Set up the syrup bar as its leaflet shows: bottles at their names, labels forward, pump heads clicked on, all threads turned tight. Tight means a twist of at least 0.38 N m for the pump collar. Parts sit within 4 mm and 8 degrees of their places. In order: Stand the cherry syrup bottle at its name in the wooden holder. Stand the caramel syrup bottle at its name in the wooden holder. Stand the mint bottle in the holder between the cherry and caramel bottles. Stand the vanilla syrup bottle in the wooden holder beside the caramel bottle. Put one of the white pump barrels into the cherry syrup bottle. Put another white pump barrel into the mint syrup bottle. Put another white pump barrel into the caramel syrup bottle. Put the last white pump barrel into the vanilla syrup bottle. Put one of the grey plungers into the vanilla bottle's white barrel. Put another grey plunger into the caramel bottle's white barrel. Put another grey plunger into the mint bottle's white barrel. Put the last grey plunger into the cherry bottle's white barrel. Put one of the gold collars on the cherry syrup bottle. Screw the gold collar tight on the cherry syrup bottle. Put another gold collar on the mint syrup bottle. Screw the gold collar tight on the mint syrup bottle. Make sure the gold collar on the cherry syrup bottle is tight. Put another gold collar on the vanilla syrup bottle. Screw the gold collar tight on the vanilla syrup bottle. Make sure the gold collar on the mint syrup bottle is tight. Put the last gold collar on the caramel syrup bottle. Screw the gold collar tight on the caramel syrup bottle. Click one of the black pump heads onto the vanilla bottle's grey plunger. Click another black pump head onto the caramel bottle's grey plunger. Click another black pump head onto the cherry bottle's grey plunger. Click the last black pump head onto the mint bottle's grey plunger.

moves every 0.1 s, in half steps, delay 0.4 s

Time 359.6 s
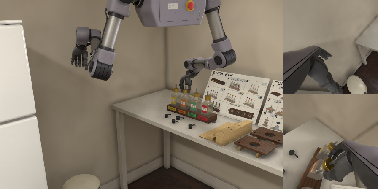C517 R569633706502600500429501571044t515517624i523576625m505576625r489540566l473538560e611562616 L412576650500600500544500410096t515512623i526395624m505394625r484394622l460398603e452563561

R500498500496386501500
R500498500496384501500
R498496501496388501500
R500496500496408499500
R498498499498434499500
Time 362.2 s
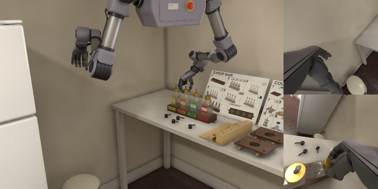C517 R569633706501600499402501517029t514525624i522569625m505568625r489540560l473538555e616559632 L412576650500600500544500410096t515512623i526395624m505394625r484394622l460398603e451563561

R498500501502606499500t503518495i499490497l500501498
R498500499504606499500m500492497r500502499
R498500501503606497500t502520495i499489498m500491497l500501499
R498500501501602498500t502523493i499487497m500489496
R498500501501602498500t503526491i499485496m500488495
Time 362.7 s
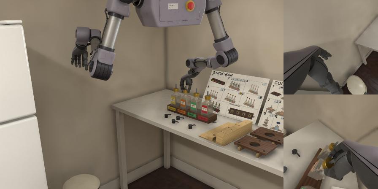C517 R569633706499600499456501590030t515524624i523570625m505568625r488542556l472539552e605563611 L412576649500600500544500410096t515512623i526395624m505394625r484394622l460398603e452563561

R498500501501604498500t504526492i499486496
R499500502501604498500t504525492
R499500502499606498500m500489496
R499500502499606498500
R499500502499602498500
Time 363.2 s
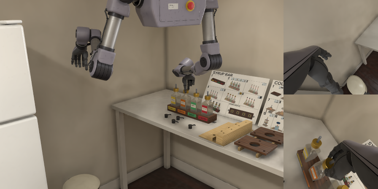C517 R569633705499600500537501593029t515524624i522569625m505568625r488543556l472540551e587566606 L412576650500600500544500410096t515512623i526395624m505394625r484394622l460398603e452563561

R498500501499604498500t504524493i499488497
R500500500498602499500
R500500500498600499500
R500498500498584499500
R501498502498564499500
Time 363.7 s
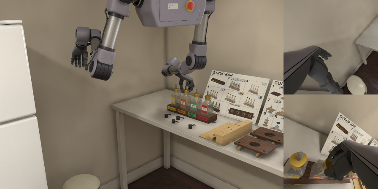C517 R569633706499600501597501524029t515524624i522569625m505568625r488543556l472540551e570568621 L412576650500600500544500410096t515512623i526395624m505394625r484394622l460398603e452563561

R501500502498536499500
hold
R500498500498502501500
hold
hold
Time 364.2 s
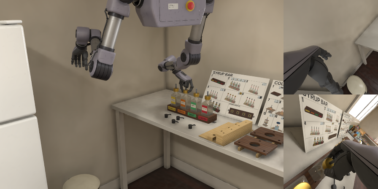C517 R569634706500600501588500452030t515524624i522569625m505568625r488543556l472540551e566565641 L412576650500600500544500410096t515512623i526395624m505394625r484394622l460398603e452563561

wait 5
Rt501512498i499494499m500495499
Rt500499500i500499500m500499500
Ri500501500m500501500
R500498500500496500500
R500498500500490500500t500501500i500501500m500501500
R500500500500482500500t500499500i500501500m500501500
R501500502500466500500t500496500i500505500m500505500
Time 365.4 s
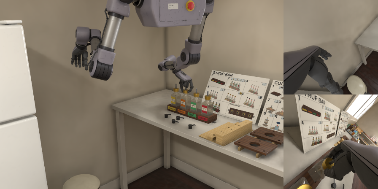C517 R569633706500600500587500451031t515523624i523570626m505568625r488543556l472540551e566565642 L412576650500600500544500410096t515512623i526395624m505394625r484394622l460398603e452563561

R500500500500446500500t500494500i501506500m500507500r500498504l500499504
R499502498500422500500t500496500i500504500r500499505l501497505
R499502498500400500500t500499500r500499505l501498506
R499500498502390499500r500499506l500499505
R499500498502386499500m500499500
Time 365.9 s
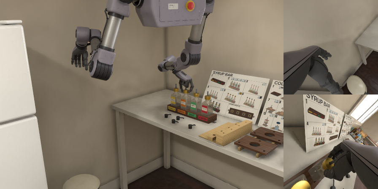C517 R569633706500600500595500469039t515519624i523574626m505573626r488543556l472540551e566566636 L412576650500600500544500410096t515512623i526395624m505394625r484394622l460398603e452563561

R499500498502388501500r500499504
R502500499501386502500l500500501
R502500499501388502500
R501500502502388501500
R502498499502386501500
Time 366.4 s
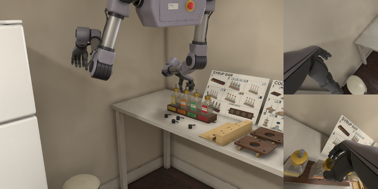C517 R569633706500600499588500548045t515517624i523577626m505577626r489541564l473538559e572568618 L412576649500600500544500410096t515512623i526395624m505394625r484394622l460398603e452563561

R502498499501388502500
R501498502501388502500
R501498502501386502500
R500498500499384502500
R498498501497386503500
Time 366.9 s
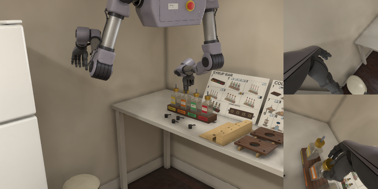C517 R569633705501600499494501600044t515517624i523577626m505576626r489540566l473538559e596565607 L412576650500600500544500410096t515512623i526395624m505394625r484394622l460398603e451563561

R499498502497388503500
R499498502497386503500
R501498502497386503500
R498496501497386503500
R498496501496386501500
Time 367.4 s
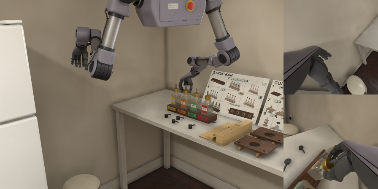C517 R569634705502600501412502547044t515517624i523577626m505576626r489540566l473538559e615560625 L412576650500600500544500410096t515512623i526395624m505394625r484394622l460398603e452563561

R498498501496390501500
R498498501496410501500
R498498499498434499500
R499498498498464499500
hold
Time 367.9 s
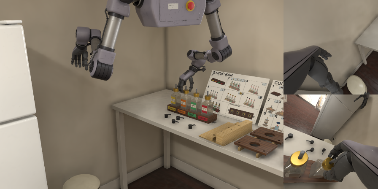C517 R570633706501600502410501457044t515517624i523577626m505576626r489540566l473538559e607561644 L412576650500600500544500410096t515512623i526395624m505394625r484394622l460398603e452563561

hold
R500500500499500498500
hold
hold
Rt500502500i500497500m500498500
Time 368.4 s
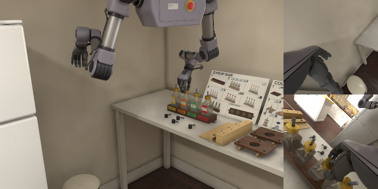C517 R569633706499600500441500419044t515517624i523577626m505576626r489540566l473538559e594561653 L412576650500600500544500410096t515512623i526395624m505394625r484394622l460398603e452563561

Rt500505500i499494500m500495500
R500500500500502500500t500505500m500495500
R500500500500504500500t500505500i499494500m500495500
R500500500500506500500t500504500i500499500m500495500
R500500500500514500500t500500499i500498500m500499500
R500500500500532500500t501513497i499491498m500494498r500500499l500500499
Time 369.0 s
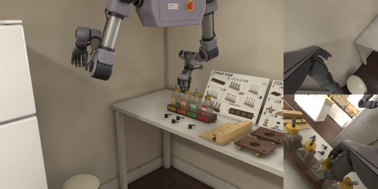C517 R569633706500600500441500419038t515520624i523573626m505573626r489540566l473538559e594561653 L412576650500600500544500410096t515512623i526395624m505394625r484394622l460398603e452563561

R502500499500550500500t503526492i499485496m500488495r500500497l500500497
R502502499500574500500t503528492i499485496m500487495
R502502499500594500500t504530490i499484495m500487494r500500497
R502500499501602502500t505531489i499483495m500486494r500500497l500500498
R502500499502602501500l500500498
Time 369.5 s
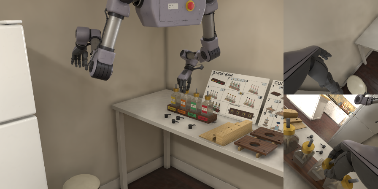C517 R569633706500600500432500427032t514523624i523570626m505569625r489540566l473538559e597561651 L412576650500600500544500410096t515512623i526395624m505394625r484394622l460398603e452563561

R502500499502604501500t505529490i499484495m500487495r500500497l500500498
R499500498502606501500t505527491m500488495l500501498
R499500498502604501500t504525492i499486496m500489496r500501497l500501498
R499500498502604501500t504523493m500490496l500501498
R500500500502604499500t504522494i499487497m500491497r500501498l500501498
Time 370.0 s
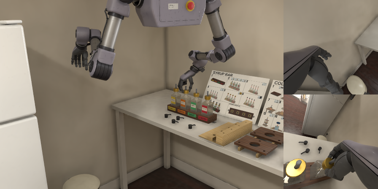C517 R569633706501600499400501498029t514525624i522569625m505568625r489540561l473538555e614560636 L412576650500600500544500410096t515512623i526395624m505394625r484394622l460398603e451563561

R498500501502604499500t504521494r500501498
R498500501504604499500i499488497l500501499
R498500501503604497500t503520494m500492497r500501499l500501499
R496500501501604498500
R496500501501604498500
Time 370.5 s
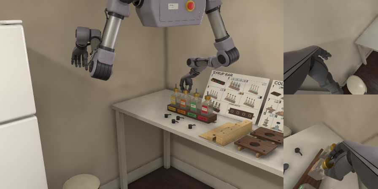C517 R570633706500600499448501585029t515524624i523570625m505568625r488541557l472539552e605563611 L412576650500600500544500410096t515512623i526395624m505394625r484394622l460398603e452563561

R498500501501604498500t503523493i499486496m500490496
R499500502501606498500t503525492
R499500502501606498500t504525492m500489496
R499500502501606498500i499486496
R499500502499606498500t505526492
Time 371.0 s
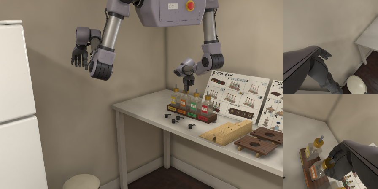C517 R569634705499600499537501593030t515524624i523570625m505568625r488543556l472540551e583567608 L412576650500600500544500410096t515512623i526395624m505394625r484394622l460398603e452563561

R499500502498602499500
R501500502498604499500
R500500500499600498500
R500500500498586499500
R501500502498562499500t504525492m500490496
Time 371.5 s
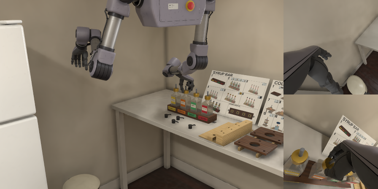C517 R569634705499600501597501524029t515524624i522570625m505568625r488543556l472540551e568567625 L412576649500600500544500410096t515512623i526395624m505394625r484394622l460398603e452563561

R501500502498536499500
R500500500
hold
Rt504521494i499488497m500492497
Rt502513497i499492498m500495498
